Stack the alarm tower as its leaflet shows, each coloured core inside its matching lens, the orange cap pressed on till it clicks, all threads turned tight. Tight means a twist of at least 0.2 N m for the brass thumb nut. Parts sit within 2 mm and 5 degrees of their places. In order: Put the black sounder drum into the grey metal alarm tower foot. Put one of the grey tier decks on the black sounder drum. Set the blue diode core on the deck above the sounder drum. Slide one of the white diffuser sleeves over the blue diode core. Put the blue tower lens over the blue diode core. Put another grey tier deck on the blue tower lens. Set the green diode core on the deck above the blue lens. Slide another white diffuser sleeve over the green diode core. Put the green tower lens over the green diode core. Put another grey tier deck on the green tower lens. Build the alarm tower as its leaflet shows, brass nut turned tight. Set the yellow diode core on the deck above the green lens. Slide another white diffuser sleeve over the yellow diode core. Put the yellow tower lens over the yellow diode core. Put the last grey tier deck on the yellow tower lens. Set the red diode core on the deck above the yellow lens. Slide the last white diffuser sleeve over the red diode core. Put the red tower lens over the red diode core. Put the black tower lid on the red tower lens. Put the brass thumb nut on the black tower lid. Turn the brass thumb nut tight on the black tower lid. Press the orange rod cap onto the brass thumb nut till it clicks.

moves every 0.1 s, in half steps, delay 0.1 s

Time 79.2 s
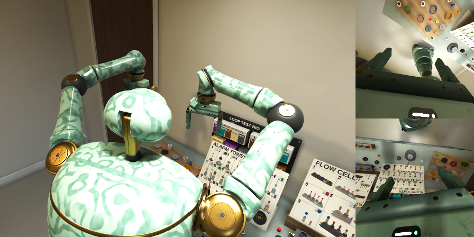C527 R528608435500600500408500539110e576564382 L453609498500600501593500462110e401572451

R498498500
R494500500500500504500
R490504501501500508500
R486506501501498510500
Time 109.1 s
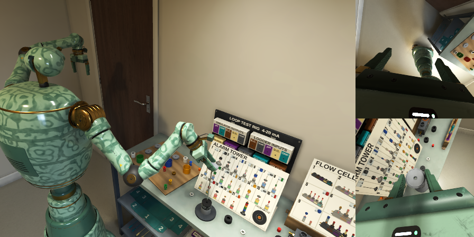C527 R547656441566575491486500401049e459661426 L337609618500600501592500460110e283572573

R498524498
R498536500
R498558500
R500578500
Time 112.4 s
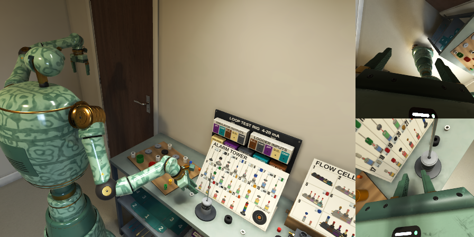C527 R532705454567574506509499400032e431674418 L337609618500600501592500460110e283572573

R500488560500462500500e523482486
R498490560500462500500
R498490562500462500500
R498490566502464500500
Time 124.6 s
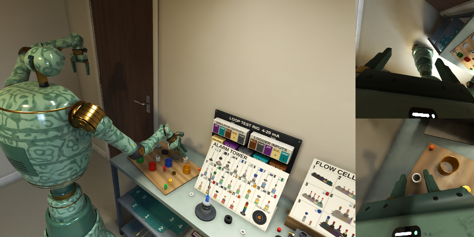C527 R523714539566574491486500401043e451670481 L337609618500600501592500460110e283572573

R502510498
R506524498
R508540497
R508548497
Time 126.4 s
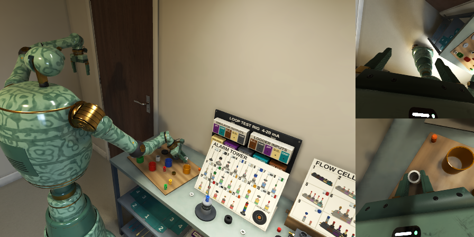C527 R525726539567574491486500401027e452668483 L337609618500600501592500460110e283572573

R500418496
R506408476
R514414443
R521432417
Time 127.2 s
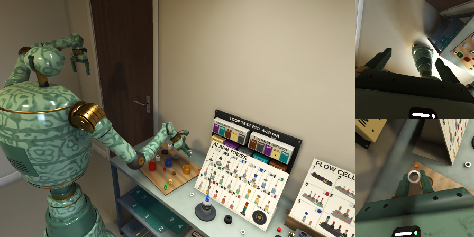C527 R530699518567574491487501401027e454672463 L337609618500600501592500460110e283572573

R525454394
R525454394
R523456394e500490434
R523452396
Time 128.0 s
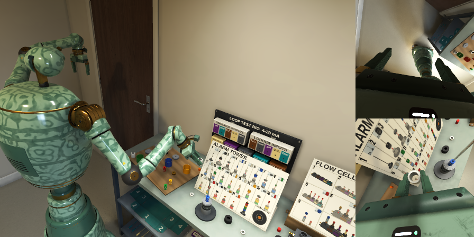C527 R539679475567574492487500401027e455668433 L337609618500600501592500460110e283572573

R517414427
R516410431
R516408433500502502500
R517424427
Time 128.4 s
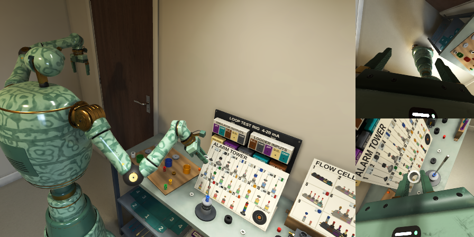C527 R543662459567574491487500401027e458664429 L336609618500600501592500460110e283572573

R521456415
R517492423
R511516451
R505522480498502498500
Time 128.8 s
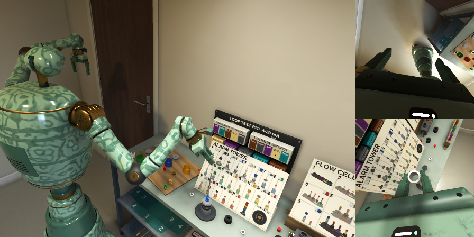C527 R547652443566575492486501401027e461659426 L337609618500600501592500460110e283572573

R502512494
R498504500
hold
hold
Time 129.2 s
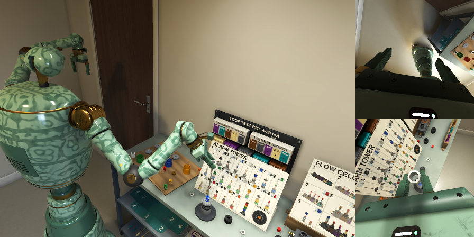C527 R547654440566574490486500401027e459660424 L336609618500600501592500460110e283572573

R500516500
R500536500e482516501
R498560498e470524498
R498576498e464528494
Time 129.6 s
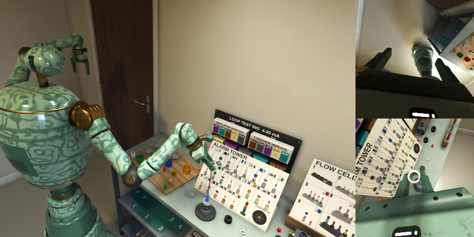C527 R547658440566574490486500401027e457662424 L337609618500600501592500460110e283572573

R498584498e461526490
R498586500e463522492
R498586500e466520494
R498586498e468518496
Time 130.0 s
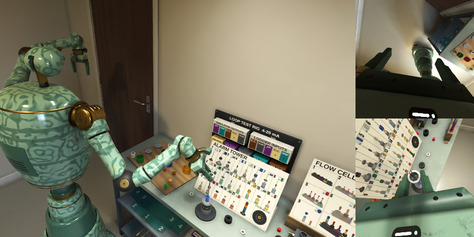C527 R547675440566574490486500401027e450667423 L336609618500600501592500460110e283572573

R498586498e472516498
R500584500e476512498
R498568500e484510499
R498550500e488508501
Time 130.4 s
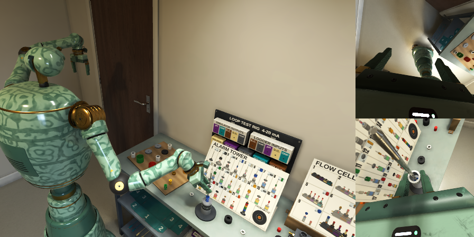C527 R547694440566574490486500401027e444670422 L337609618500600501592500460110e283572573

R498538500e492506503
R500532500e494504502
R500532500e494504502
R500530498e494504502
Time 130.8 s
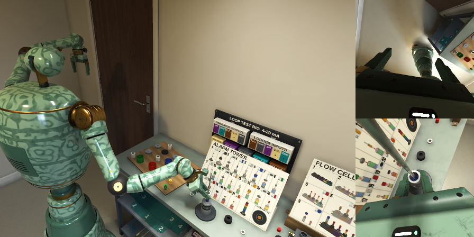C527 R547703440566574490486500401027e442671423 L336609618500600501592500460110e283572573

R500518498
R498506500
hold
hold
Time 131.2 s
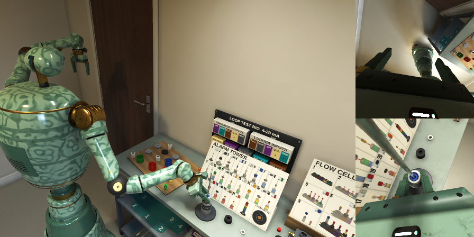C527 R547707440566574490486500401027e442672423 L337609618500600501592500460110e283572573

hold
R502498500
R502500500
R502502500
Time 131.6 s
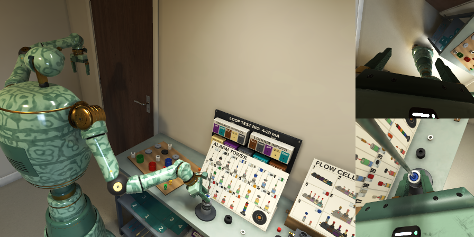C527 R547707440566574490486500401027e442672423 L336609618500600501592500460110e283572573

R500504500
hold
R500500500500500500515
hold
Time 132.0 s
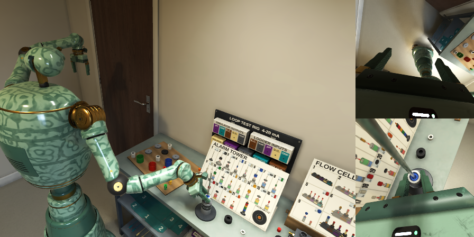C527 R547708441566574490486500401032e442672423 L337609618500600501592500460110e283572573

hold
hold
R496498500
R482492501
R464486504500500500522
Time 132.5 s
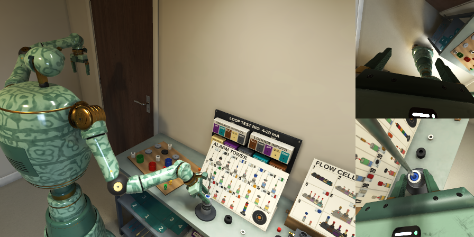C527 R547708441566574490486500401042e442672423 L337609618500600501592500460110e283572573

R439474514500498500500
R420462527e438522498
R423452553500496500500e451524517
R439448576500494500500e476522532
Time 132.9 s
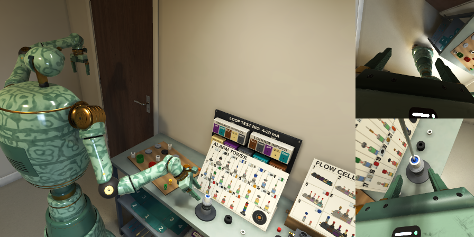C527 R533701445567574491487500401064e432675422 L336609618500600501592500460110e283572573

R454446591500492502500e497522544
R458446597500490502500e506522556
R458444597500490500500
R456444597500492500500
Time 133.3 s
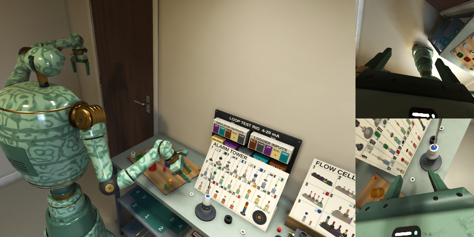C527 R523690463567574495493500400064e430680430 L337609618500600501592500460110e283572573

R458444597502492500500
R458444599502490502500
R458446599500490502500
R458448599500490500500
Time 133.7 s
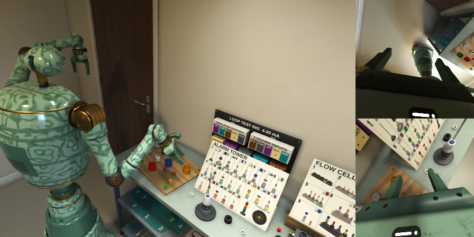C527 R514679483567574500499500400064e432683446 L337609618500600501592500460110e283572573

R454460601500490500500
R452478603500488500500
R454512599500484500500
R458544591500482500500
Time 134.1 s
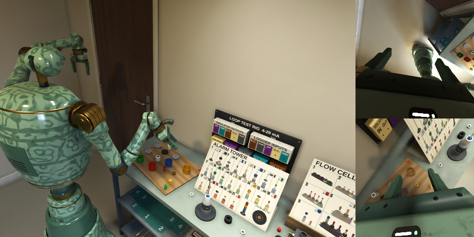C527 R504672505567574505507500400064e432683465 L336609618500600501592500460110e283572573

R465576576500482502500
R472594560502484502500e493506450
R477604550502484500500e498502444
R479608543502484500500
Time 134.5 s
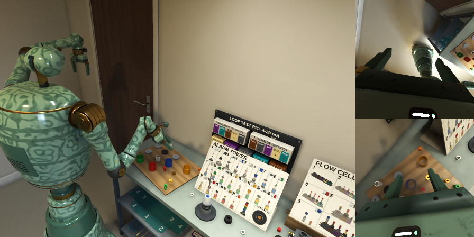C527 R497688520566574512519500402064e430684460 L337609618500600501592500460110e283572573

R482608539502486500500
R486604533500488502500
R495582520500490502500
R503554508
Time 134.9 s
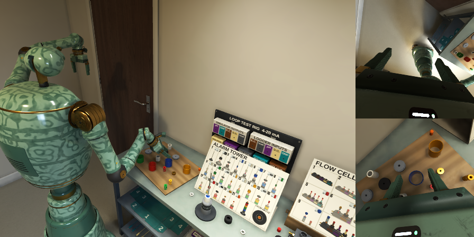C527 R494709529564574518527499404064e432683453 L336609618500600501592500460110e283572573

R504528500
hold
hold
R502500500
hold
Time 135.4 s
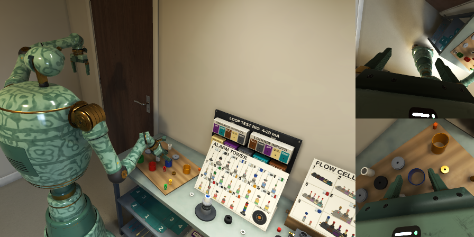C527 R495714529564574519529500404064e433683451 L336609618500600501592500460110e283572573

hold
R504508500
R508520501
R510536501
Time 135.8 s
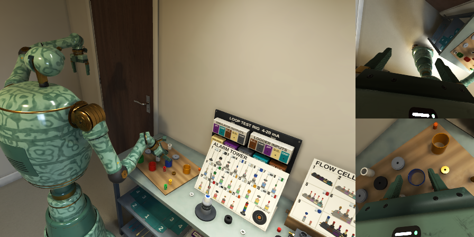C527 R495715529564574519529500404064e434683451 L336609618500600501592500460110e283572573

R510546499
R506540500
R500528500
R498516500
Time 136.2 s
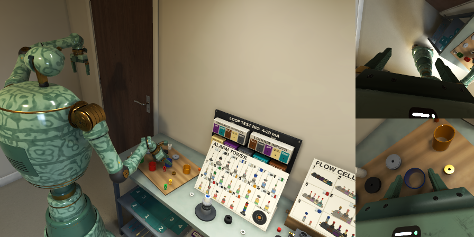C527 R497724530564574519529500404064e435682451 L337609618500600501592500460110e283572573

R498510500
R500504498
hold
hold
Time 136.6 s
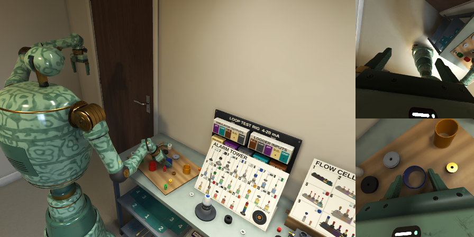C527 R497726530564574519529500404064e435682451 L336609618500600501592500460110e283572573

R500498500500500500482
hold
hold
hold
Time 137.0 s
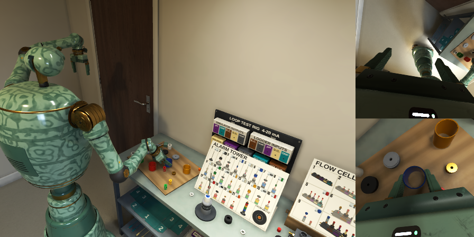C527 R497726530564574519529500404049e436682451 L336609618500600501592500460110e283572573

R498498500
R500484500
R500462498
R502430496
R505408490500502500500e492504505
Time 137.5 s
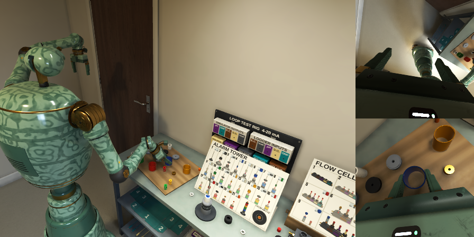C527 R497721530564574519529500404049e435682451 L337609618500600501592500460110e283572573

R520410467500504500500
R536424438500508500500
R549438417500510500500
R554450408500510498500
